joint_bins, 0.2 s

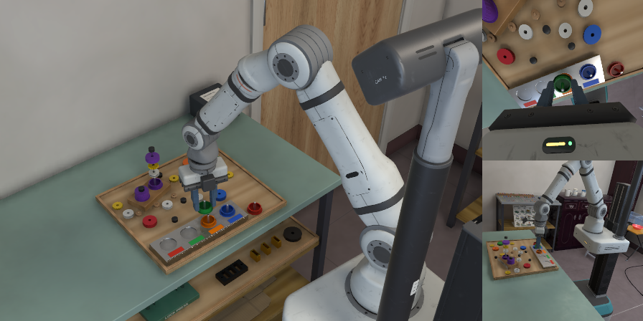R joints -18 33 112 0 36 31, 529 155 86, 0 0 -100, -22 -98 0, 34. Torso joints 500. Base. Camera -476 750 1161, 64 -45 -63, -57 -82 0

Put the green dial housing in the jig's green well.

112 133 125 126 126 126 64 128 128 128 128
